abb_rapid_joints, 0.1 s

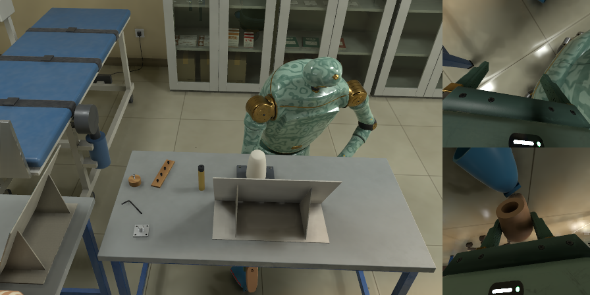R joints 34 14 -15 35 -1 -10 35, 506 -353 172, 50 -11 -86, 20 98 -1, 59. L joints 14 41 -59 104 16 -36 8, 298 118 305, 22 -45 -86, -90 -43 -1, 110. Torso joints 24. Base. Camera 1560 -873 1868, -74 25 -62, 31 95 1
T_ROB_R: MoveAbsJ [33.7,13.6,-15.0,35.1,-0.9,-9.8,34.6], vmax, fine, tool0;
T_ROB_R: g_MoveTo 59.0;
T_ROB_L: MoveAbsJ [14.4,40.7,-59.3,104.0,15.9,-36.2,8.3], vmax, fine, tool0;
T_ROB_L: g_MoveTo 110.0;
Set_torso [23.7];
Set_base [0.0,0.0,0.0];

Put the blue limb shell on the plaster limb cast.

T_ROB_R: MoveAbsJ [34.3,14.3,-16.6,33.9,0.6,-9.2,34.5], vmax, fine, tool0;
T_ROB_R: g_MoveTo 49.1;
Set_base [0.1,0.1,0.0];
